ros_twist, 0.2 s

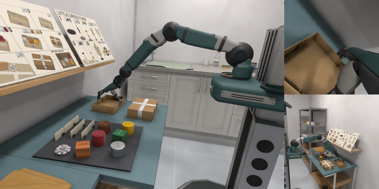R 757 -5 36, -2 -13 -99, 99 16 -4, 96, tips 15 -31 110, 21 125 111, 4 127 110. Base. Camera 164 936 439, 35 -89 -30, -92 -38 6

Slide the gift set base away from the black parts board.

twist: {linear: {x: 0.000, y: 0.000, z: 0.000}, angular: {x: 0.00, y: 0.00, z: 0.00}}
gripper: {position: 0.096}
thumb: {thumb_x: 0.000, thumb_y: 0.006, thumb_z: 0.002}
index: {index_x: 0.000, index_y: 0.000, index_z: 0.000}
middle: {middle_x: 0.000, middle_y: 0.000, middle_z: 0.000}
cmd_vel: {linear: {x: 0.000, y: 0.000}, angular: {z: 0.00}}
